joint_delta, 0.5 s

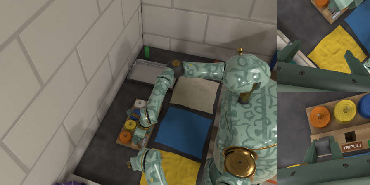R joints 106 -2 -96 82 106 -101 121, 545 70 885, 32 -3 -95, -8 -100 1, 28. L joints 92 71 -58 123 134 -102 25, 460 251 1009, 22 -37 -90, -87 -50 0, 110. Torso joints 224. Base. Camera 310 679 1987, 21 -61 -77, -96 -26 -5

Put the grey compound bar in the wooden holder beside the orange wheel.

R492498497497490506498496 B500500500
